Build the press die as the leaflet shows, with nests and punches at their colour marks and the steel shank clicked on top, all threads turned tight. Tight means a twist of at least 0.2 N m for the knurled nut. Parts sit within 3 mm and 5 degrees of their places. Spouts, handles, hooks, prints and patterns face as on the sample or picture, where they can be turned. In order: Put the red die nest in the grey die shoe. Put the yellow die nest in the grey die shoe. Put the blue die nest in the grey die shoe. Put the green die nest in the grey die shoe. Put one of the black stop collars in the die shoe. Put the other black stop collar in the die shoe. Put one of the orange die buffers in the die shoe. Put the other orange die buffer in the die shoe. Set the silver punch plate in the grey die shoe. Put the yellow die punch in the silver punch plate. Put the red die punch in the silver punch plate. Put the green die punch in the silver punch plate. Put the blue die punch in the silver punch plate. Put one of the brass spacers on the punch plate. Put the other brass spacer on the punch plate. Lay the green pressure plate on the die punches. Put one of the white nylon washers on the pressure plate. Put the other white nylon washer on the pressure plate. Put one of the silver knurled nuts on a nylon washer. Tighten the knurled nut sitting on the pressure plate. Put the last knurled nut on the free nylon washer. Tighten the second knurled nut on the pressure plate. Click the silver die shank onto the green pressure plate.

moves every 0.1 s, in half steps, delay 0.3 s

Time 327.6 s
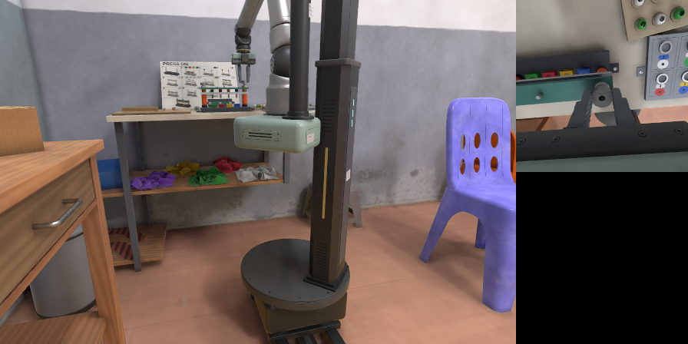C515 R484486616500600500597500523027e516390540

R500502500500542500500
R500502500501588501500
R500502500501602501500
R500502500500602500500
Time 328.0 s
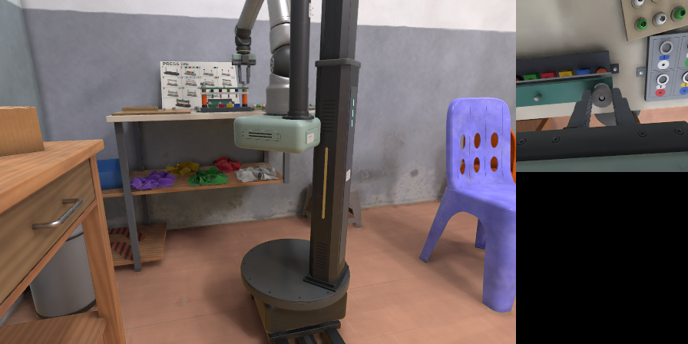C515 R484486616500600500600500510027e515390540

R500502500500604500500
R500502500501604501500
R500502500501602501500
R500502500501604499500
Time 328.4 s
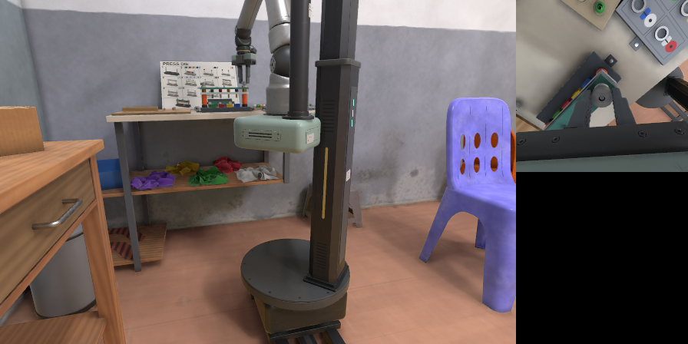C515 R484486616500600500577500436027e512390539

R500502500501602499500
R500502500503602500500
R500502500503602500500
R500502500503602500500
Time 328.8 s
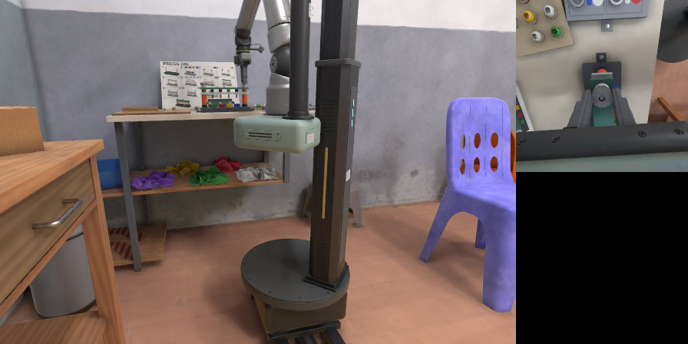C515 R484486616500600500509500400027e510390538

R500502500501604499500
R500502500501602499500
R500502500501602499500
R500502500501602499500
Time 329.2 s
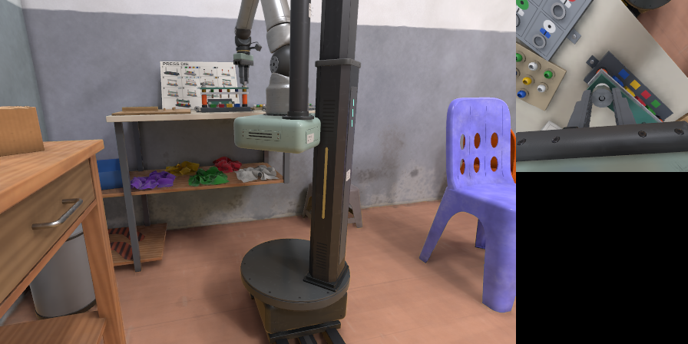C515 R484486616500600500435500424027e506390537

R500500500501602499500
R500500500501602499500
R500500500501602499500
R500500500501602499500
